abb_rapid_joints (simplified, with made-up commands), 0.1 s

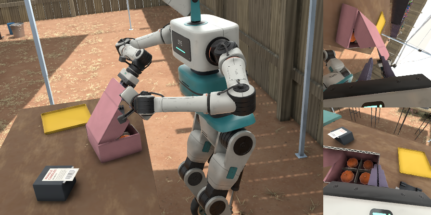R joints 72 37 -85 134 -152 96 88, 474 -98 961, 73 5 -68, 6 -100 -1, 2. L joints 66 70 -71 103 -30 59 43, 436 144 1054, 2 -95 -33, 55 -26 79, 32. Torso joints 366. Base. Camera 706 1440 1633, -27 -86 -42, -94 34 -9
T_ROB_R: MoveAbsJ [71.7,36.8,-84.7,134.3,-152.0,95.6,87.7], v10, fine, tool0;
T_ROB_R: g_MoveTo 2.0;
T_ROB_L: MoveAbsJ [66.4,70.4,-70.6,102.8,-29.7,59.1,43.3], v10, fine, tool0;
T_ROB_L: g_MoveTo 32.0;
Set_torso [366.2];
Set_base [0.0,0.0,0.0];

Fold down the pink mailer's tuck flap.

T_ROB_R: MoveAbsJ [71.7,36.7,-84.7,134.4,-151.9,95.7,87.8], v10, fine, tool0;
T_ROB_R: g_MoveTo 3.4;
T_ROB_L: MoveAbsJ [61.7,70.3,-69.8,101.8,-21.6,58.1,41.5], v200, fine, tool0;
